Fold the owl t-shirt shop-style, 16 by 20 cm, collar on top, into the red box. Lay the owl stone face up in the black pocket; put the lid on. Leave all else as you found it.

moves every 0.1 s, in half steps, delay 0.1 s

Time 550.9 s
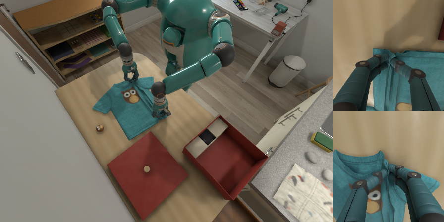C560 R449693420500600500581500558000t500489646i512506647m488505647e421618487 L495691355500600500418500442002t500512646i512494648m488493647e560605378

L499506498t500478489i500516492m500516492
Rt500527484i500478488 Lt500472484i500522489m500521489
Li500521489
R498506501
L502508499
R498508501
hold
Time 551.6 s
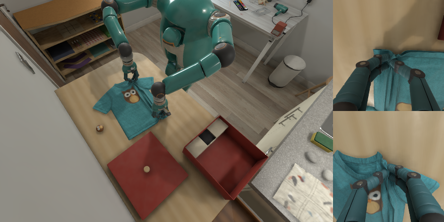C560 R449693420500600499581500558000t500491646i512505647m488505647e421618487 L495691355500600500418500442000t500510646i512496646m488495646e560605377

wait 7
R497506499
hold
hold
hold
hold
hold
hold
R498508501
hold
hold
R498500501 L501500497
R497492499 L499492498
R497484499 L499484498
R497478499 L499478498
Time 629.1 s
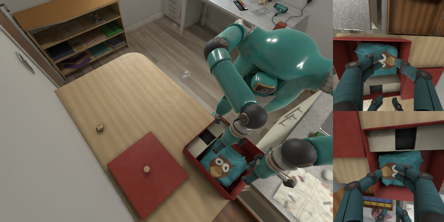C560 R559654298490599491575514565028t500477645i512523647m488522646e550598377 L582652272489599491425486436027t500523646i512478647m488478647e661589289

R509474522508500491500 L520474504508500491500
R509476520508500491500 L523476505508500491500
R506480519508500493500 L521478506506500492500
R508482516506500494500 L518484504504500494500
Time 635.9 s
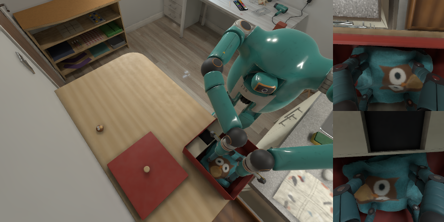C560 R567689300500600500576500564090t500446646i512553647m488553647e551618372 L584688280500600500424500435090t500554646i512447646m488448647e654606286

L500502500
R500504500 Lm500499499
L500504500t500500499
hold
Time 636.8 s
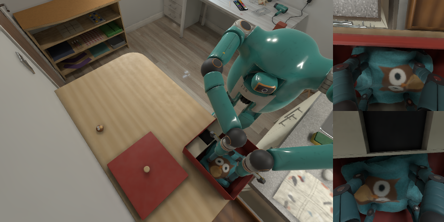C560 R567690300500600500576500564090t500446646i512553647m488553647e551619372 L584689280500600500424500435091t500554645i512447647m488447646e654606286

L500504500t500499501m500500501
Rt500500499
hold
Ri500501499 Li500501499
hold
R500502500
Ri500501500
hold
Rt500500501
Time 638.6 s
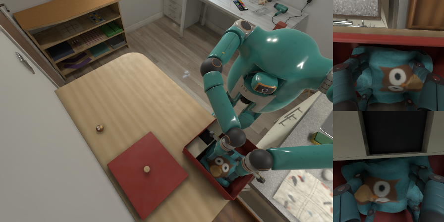C560 R566691301500600500576500565090t500446646i512554647m488554646e550619373 L584689280500600500424500435090t500554646i512447647m488447646e653606286

R494502506i500499500 L494502508t500499500
R494502506m500499501 L494502506
R492502507 L494502506m500500501
R492502507 L494502506
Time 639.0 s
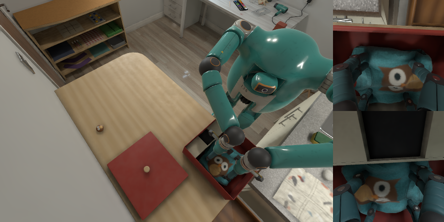C560 R566691302500600500576500565090t500446646i512553647m488554646e549619374 L583689282500600500424500435089t500553645i512447647m488447646e652606287

R494504506t500499499 L494502506t500501500m500500501
R493504504 L494502506i500500499
R493502504 L494502506
R492502507 L492502507
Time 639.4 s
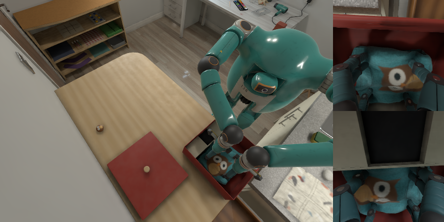C560 R564691303500600500576500564090t500446645i512553647m488553647e548619375 L582689283500600500424500435089t500553645i512447647m488447647e651606287

R492502507 L494502506
L496502506i500500501
hold
Li500500501
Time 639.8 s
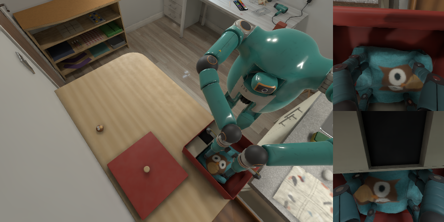C560 R563691304500600500577500564090t500446645i512553647m488553647e546618376 L581689284500600500424500435090t500554645i512447646m488447647e650606288

Lt500501500
R498500501t500500501 L498500501
R498494501i500500499 L498494501
R498486501 L500488500
R500480500 L500480500
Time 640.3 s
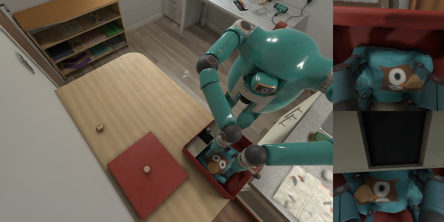C560 R563691304500600500577500564090t500446645i512553647m488553647e546618376 L581689284500600500424500435090t500554645i512447647m488447647e650606288

R502474499500498500500 L500476500
R502470499i500500501 L500472500
R500468500 L500468500
R500464500 L499464498
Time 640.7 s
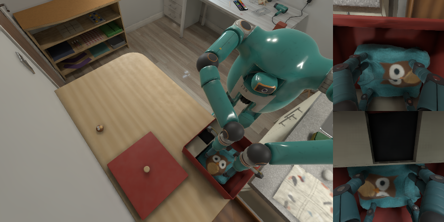C560 R563685304500600500576500565090t500446646i512553646m488553647e546615376 L581683284500600500424500435091t500554645i512447647m488447647e651603288

R502460499 L501462497
R503456497 L503456497
R503454495 L503452495
R504450494 L508452491
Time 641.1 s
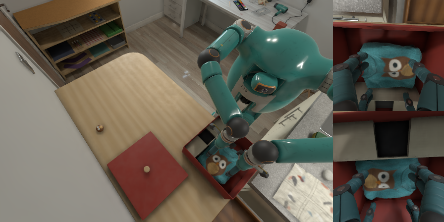C560 R564676304500600500576500565090t500446646i512553647m488553647e547610377 L581674284500600500424500435091t500554645i512447647m488447647e653599288

R508448491 L512448485
R510446491 L515444482
R511444488 L516444480
R510444486 L520444477
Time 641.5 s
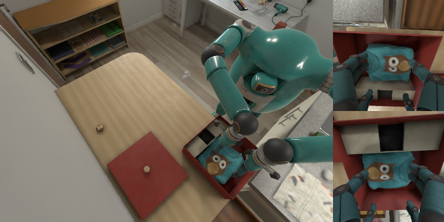C560 R565665302500600500576500565090t500446646i512553647m488553647e550605376 L583663281500600500424500435091t500555645i512447647m488447647e656594289

R512446485 L519446475
R513446487 L519446475
R513450487 L520450477
R511454488 L518454477
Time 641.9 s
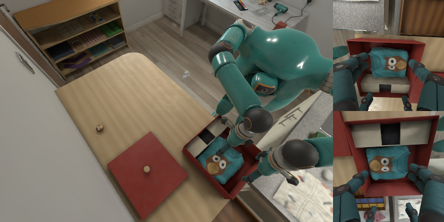C560 R567654300500600500576500565090t500446646i512553647m488553647e556600373 L587652276500600500424500435091t500555645i512447647m488447647e661590289

R509460489 L515462482
R504478492499500498500 L509478489
R501494497
hold
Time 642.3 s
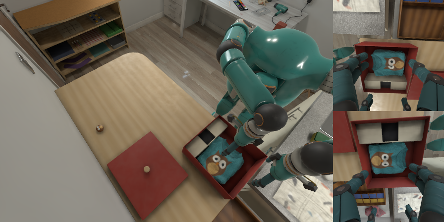C560 R569644297500600500576500565090t500446646i512553647m488553647e561596371 L591643272500600500424500435091t500555645i512447647m488447647e663587289

hold
B500500501
B502497506
B505491516
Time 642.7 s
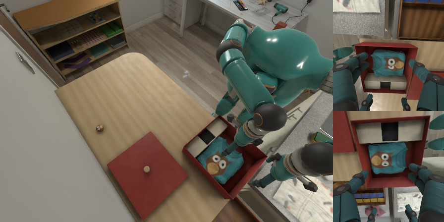C560 R569644297501600500576499565090t500446646i512553647m488553647e561597371 L591643272500600500424500435091t500555645i512447647m488447647e663587289

B508484527
R494502502500500500500 B511478536
B514474544
B516471551
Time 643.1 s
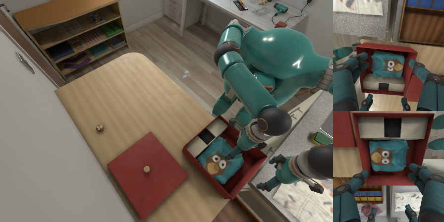C560 R571644294500600500571500571090t500446646i512553647m488553647e557597366 L594643270500600500429500430091t500555645i512447647m488447647e665587293

B517468556
B518466560
B519466560
B519467559
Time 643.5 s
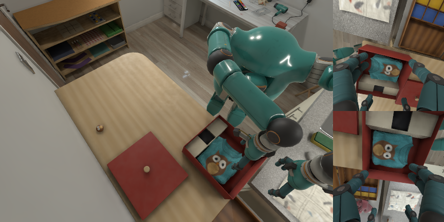C560 R575644286500600500558500581090t500446646i512553647m488553647e549597356 L602643267500600500442500419091t500555645i512447647m488447647e668587301

B518469556
B516471551
B513475544
B510480536
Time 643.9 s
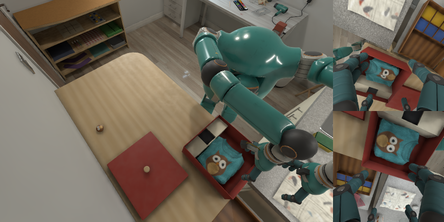C560 R580644280500600500545500589090t500446646i512553647m488553647e543597343 L609643265500600500455500411091t500555645i512447647m488447647e670587309

B508485527
B505490516
hold
hold
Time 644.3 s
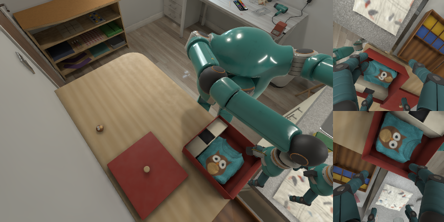C560 R583644276500600500535500594090t500446646i512553647m488553647e541596337 L615643264500600500464500407091t500555645i512447647m488447647e670587314

hold
hold
hold
R496500501t500501500
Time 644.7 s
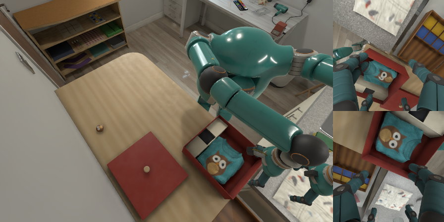C560 R584644276500600500535500594090t500446646i512553647m488553647e541596337 L615643264500600500464500407091t500555645i512447647m488447647e670587314

R480500509t500509500i500492500m500491500
R462500518t500512500i500489500m500489500
R451500524i500489500m500489500
R449500525498502500500t500506500i500496500m500495500
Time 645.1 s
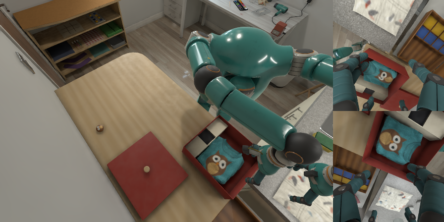C560 R579644278500600500535500594078t500452646i512547647m488547647e535596337 L615643264500600500464500407091t500555645i512447647m488447647e670587314

R445502525t500504500i500495500m500495500
R442504526t500504500i500496500m500496500
R440502528t500502499i500491499m500492499
R438502527500500502500t500502500i500498500m500498500
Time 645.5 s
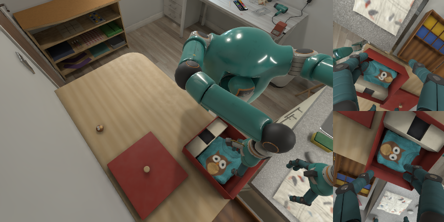C560 R568645284500600499536501593064t500459646i512540647m488540647e519594341 L615643264500600500464500407091t500555645i512447647m488447647e670587314

R434504529t500508499i500495499m500494499
R432504530t500501500i500502500m500502500
R429504532500502500500t500499500
R427506532
